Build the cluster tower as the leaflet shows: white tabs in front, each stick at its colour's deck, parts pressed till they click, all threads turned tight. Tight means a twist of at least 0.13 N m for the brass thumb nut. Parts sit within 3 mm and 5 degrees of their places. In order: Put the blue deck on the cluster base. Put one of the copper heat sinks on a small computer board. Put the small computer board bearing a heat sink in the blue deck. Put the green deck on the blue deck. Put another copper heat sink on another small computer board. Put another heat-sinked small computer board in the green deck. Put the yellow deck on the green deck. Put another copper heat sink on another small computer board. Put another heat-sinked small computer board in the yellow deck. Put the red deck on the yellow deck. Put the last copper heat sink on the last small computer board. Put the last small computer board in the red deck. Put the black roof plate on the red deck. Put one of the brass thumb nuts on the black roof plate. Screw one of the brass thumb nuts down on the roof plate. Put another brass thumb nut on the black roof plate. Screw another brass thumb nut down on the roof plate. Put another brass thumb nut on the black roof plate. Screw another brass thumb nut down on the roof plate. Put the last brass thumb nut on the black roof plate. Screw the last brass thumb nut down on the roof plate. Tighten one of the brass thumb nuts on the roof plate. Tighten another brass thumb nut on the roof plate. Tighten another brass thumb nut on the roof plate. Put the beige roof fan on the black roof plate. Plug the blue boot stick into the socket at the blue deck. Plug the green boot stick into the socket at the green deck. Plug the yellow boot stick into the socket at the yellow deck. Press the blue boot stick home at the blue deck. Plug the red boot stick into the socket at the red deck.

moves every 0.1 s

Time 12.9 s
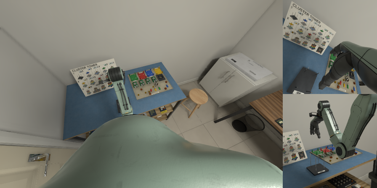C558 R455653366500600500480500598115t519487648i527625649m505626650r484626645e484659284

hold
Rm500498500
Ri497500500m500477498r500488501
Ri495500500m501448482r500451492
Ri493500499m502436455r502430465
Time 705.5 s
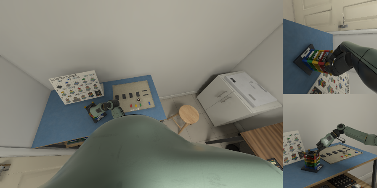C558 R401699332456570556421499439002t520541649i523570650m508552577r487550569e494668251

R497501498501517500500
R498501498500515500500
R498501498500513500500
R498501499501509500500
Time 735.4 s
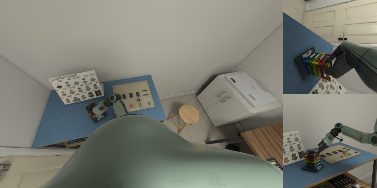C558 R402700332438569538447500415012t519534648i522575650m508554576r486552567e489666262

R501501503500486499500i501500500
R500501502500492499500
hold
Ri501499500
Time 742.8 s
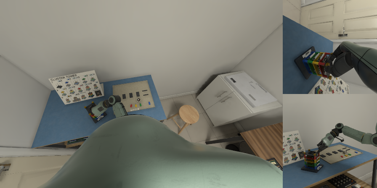C558 R402700332446570547434499425003t519540648i521570650m508552579r486550571e491667256

R498501498501520500500m500501497r500501497
R498500498501520500500
R498501498500519500500
R498501499500518500500
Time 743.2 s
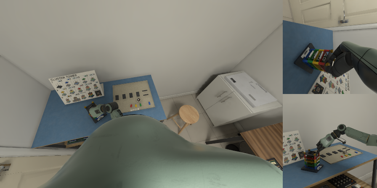C558 R402700332462570561415500447003t519540648i521570650m508553577r486551568e496668247

R499501499501514500500
hold
hold
hold
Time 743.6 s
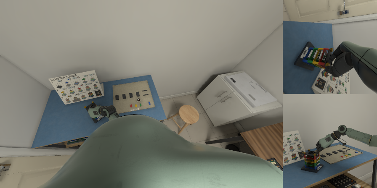C558 R402700332470569565409500458003t519540648i521570650m508554576r486551568e498668244

R501500500500500500500t502514496i503485495
Rt500499500i500499500
Ri500501500
hold
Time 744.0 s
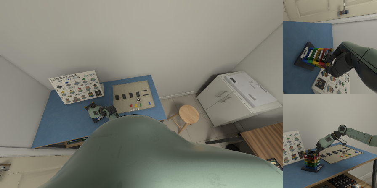C558 R402700332470569565409500458006t519538648i521572650m508554576r486551568e498668244

Rt500499500
Ri500500499
Rt500496500i500503499
hold
Rt500498500i499503500
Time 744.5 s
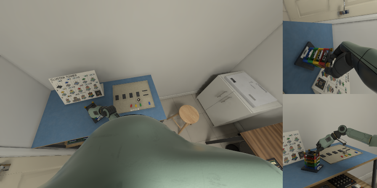C558 R402700331470569565409500458011t519534648i521575649m508553576r486551568e498668244

Rt500501500
Rt500501500m500500502r500499502
Ri500501500m500499506r500499506
Rm500499505r500498507
Ri500501500m500497506r500499507
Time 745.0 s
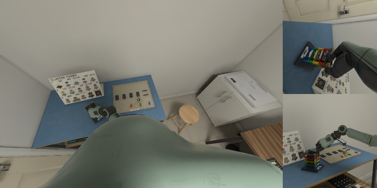C558 R402700331470569565409500458011t519535648i521577650m508552582r486549574e498668244

Rt500499501m500500507r500499505
R500500500500496500500r500500504
R501501500500489500500m499502504
R503500502500483500500
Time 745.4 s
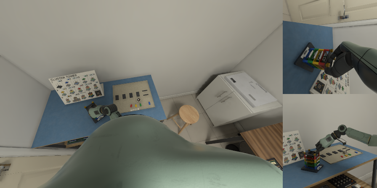C558 R402700331463569562414500448012t519534649i521578650m508552588r486548579e497668245

R503500502500481500500m500500502
R502500503500481500500m500500501
R502501502499481500500
R502500502499481499500
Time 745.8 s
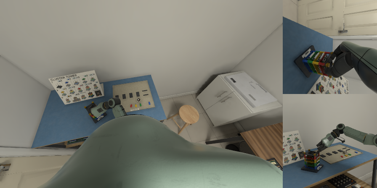C558 R402700331446569548433500426012t519534649i521578650m508552589r486549579e493667253

R502500503500481499500
R502500504500481499500
R501501503499482499500
R501500502499486499500
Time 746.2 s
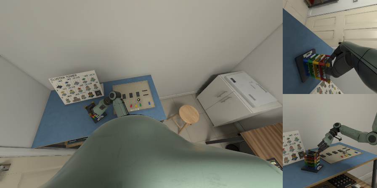C558 R402700332435569532456500410012t519534649i521578650m508552589r486549579e488665265

R500500501
hold
R500500499500500500500
Rt500505500i500498501
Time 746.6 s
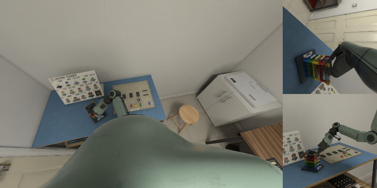C558 R402700332434569530459500409012t519534649i521578650m508552589r486549579e486665268

Rt500506500i500497501
Rt500506500i500495500
Rt500500499i501493500
Ri501493499
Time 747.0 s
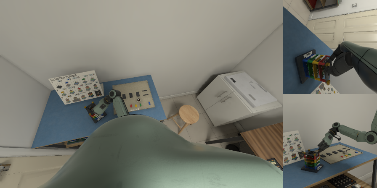C558 R402700332434569530459500409006t519537649i521573651m508552589r486549579e486665267

Ri501493500
Rt500501500i500497499
Rt501513497i502488496m500500498r500500499
Rt503524493i504478491m500500496r500500496
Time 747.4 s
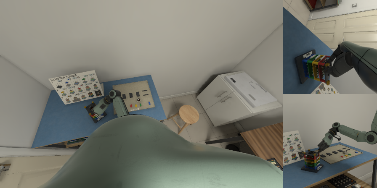C558 R402700332434569530459500409004t519538649i521570650m508553588r486549579e487665267

Rt504531488i506471487
R500501500500504500500m500500496r500500496
R499501498500512500500t503530489i506471487m500500496r500500497
R499501497500517500500t503529489m500500496r500500497
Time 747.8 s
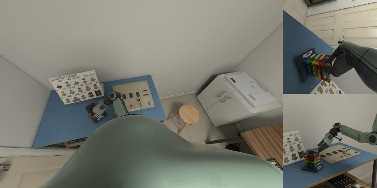C558 R402700332438569537448499414003t519539648i521569650m508553583r486549573e488665264

R498500497501519500500m500500496r500501497
R498500498501519500500
R498500498500520500500m500500496r500501497
R498500498500520500500
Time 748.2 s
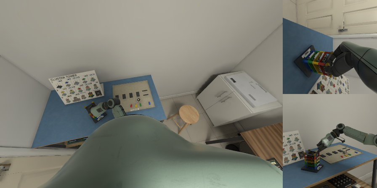C558 R402700331452570553426499433003t519539648i522569650m508553579r486550570e493667253

R498500498501520500500m500501497r500501497
R498501498501519500500
R498501499501518500500
R499501499501514500500
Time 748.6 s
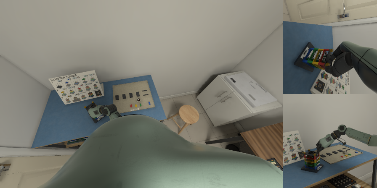C558 R402700332468570564410500455003t519539648i521569650m508554577r486551568e497668245

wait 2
R501500500500500500500
hold
Rt502516496i502485495
Rt500499500i500499500
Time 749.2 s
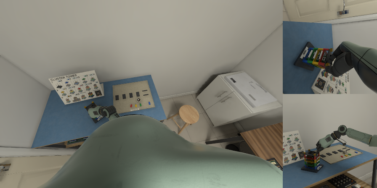C558 R402700331470569565409500458004t519539648i521569650m508554577r486551568e499668243

Ri500501500
hold
Rt500500499i500500499
Rt500499500
Rt500495500i499504500m500500501r500500501
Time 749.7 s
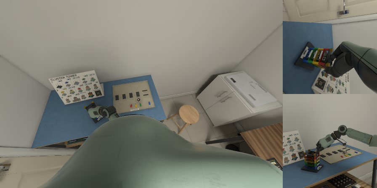C558 R402700331470569565409500458007t518537648i521572650m508554577r486551568e499668243

Rt501495500i499507499m500499506r500498506
Rt501497500i499508499m500500506r500499506
Rt501501500i500504500m500497506r500499507
Ri500500501m500498505r500499506
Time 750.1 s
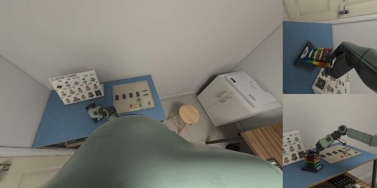C558 R402700331470569565409500458014t519533648i520579649m508553583r486549574e498668243

Rm500500506r500499505
hold
Rm500501502
Rm500500501r500500501
Rm500500501
hold
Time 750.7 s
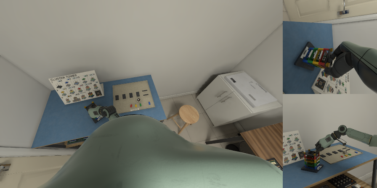C558 R402700331470569565409500458012t519534648i521578650m508552589r486548580e498668243

hold
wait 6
R501501501500492500500
R502501502500485500500
R503500503500482500500
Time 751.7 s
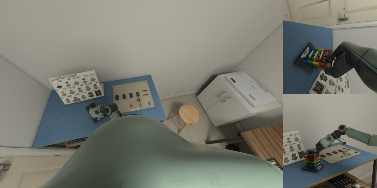C558 R402700331461569561416500445012t519534648i521578650m508552589r486548580e497668246

R503500502499481500500
R503500502499480500500
R502500503500480499500
R502500503500481499500
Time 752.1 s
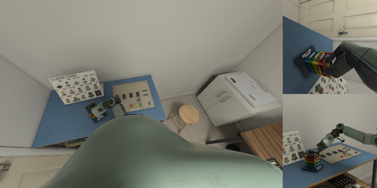C558 R402700331444569546436500423012t519534648i521578650m508552589r486548580e492667255

R502501503500481499500
R501501503499481499500
R501500503499483499500
R501500502500490500500
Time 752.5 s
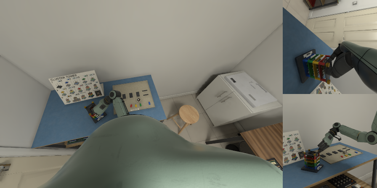C558 R403700332434569530458500409012t519534648i521578650m508552589r486548580e487665266

hold
hold
Rt500501500i500497500
Rt500504500i501494500
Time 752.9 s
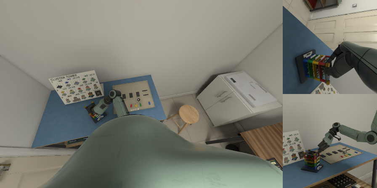C558 R403700332434569530459500409011t519535648i521577650m508552589r486548580e487665268

Ri501494500
Rt500504500i501494500
Rt500499500i501494500
hold
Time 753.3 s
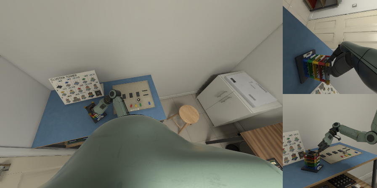C558 R403699332434569530459500409006t520537649i521572651m508552589r486548580e487665268

Rt501510497i502488496m500500499r500500499
Rt502522493i504478490m500500496r500500496
R500501501500501499500t503530489i505470486
R499501500500508499500i505471487m500500496r500500496
R499501498500515500500m500500496r500500497
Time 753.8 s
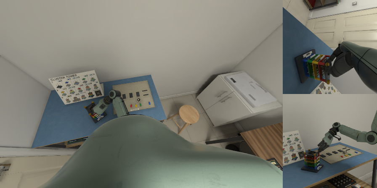C558 R402699332436570533454500411003t520539648i523569650m508552585r486548576e487665266

R499502498500518500500i504472487m500500496r500500497
R499501498500519500500m500500496r500501497
R498501498501520500500
R498501499501520500500t505529489m500500496r500501497
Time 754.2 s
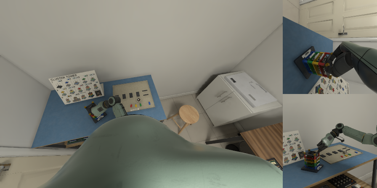C558 R402700332448570549432499427003t518538648i522568650m508553580r486549572e492667254

R499501499501520500500
R498501499501520500500m500501497r500501497
R498501499500519500500
R499501499500517500500
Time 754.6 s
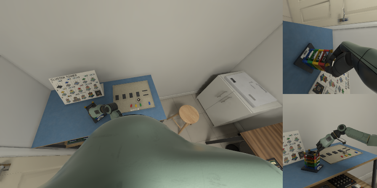C558 R402700332462570561415500447003t518538648i522568650m508553577r486550569e497668246

R500501500501510500500i505474488m500501499r500502499
R501501500501504500500
hold
hold
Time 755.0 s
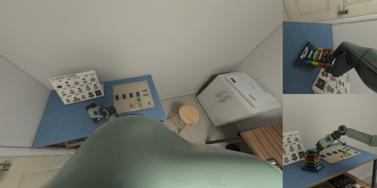C558 R402700331470570565409500458004t518539648i522569650m508555576r486552567e499668244

Rt505522492i504480492
Rt501508498i501493498
Rt500499500i500501500
hold
Rt500499500
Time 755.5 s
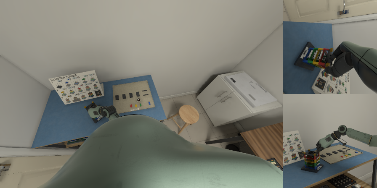C558 R402700331470569565409500458007t518537648i521571650m508555576r486552567e498668244

Rt500499500i500500499
Rt500497500i500501500
Rt500496500i499505500m500498503r500498503
Rt501498500i499507500m500499504r500497507
Ri499507500m500499509r500497508
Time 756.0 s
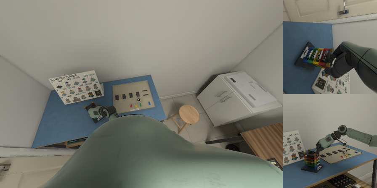C558 R402700331470570565409500458012t518534648i521577650m508553579r486549573e498668243

Ri499505500m500501506r500499507
Rm500500503r500500505
Rm500500503r500500503
Ri500499500
Ri500498500r500500501
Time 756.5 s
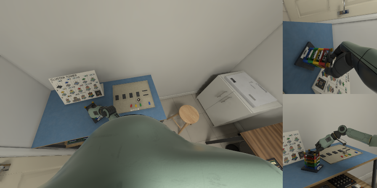C558 R402700331470570565409500458014t519534648i520581650m508553586r486549579e498668243

R500500501500499500500i500497500m499500503
R501500501500493500500
R502500501500487500500
R502500502500484500500t501500500m500500501
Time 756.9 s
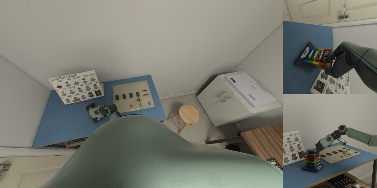C558 R402700331463569562414500449012t519534648i520578650m508553589r486549579e497668246

R502500502500484500500
R502499502500484500500
R502500502500483499500
R502500502500483499500
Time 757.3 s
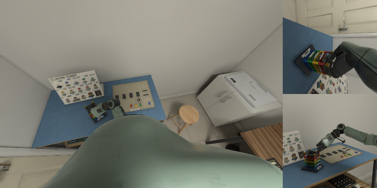C558 R402700332449569551429500429012t520534648i520578650m508553589r486549579e493667253

R502500503499484500500
R501500503499485500500
R501500502500486499500
R501500501500491499500
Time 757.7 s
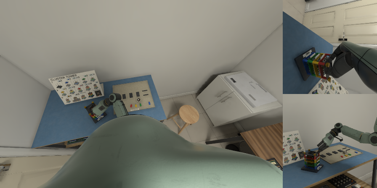C558 R402699332438569538448500415012t520534648i520578650m508553589r486549579e489666262

hold
hold
hold
Rt500504500i501496500
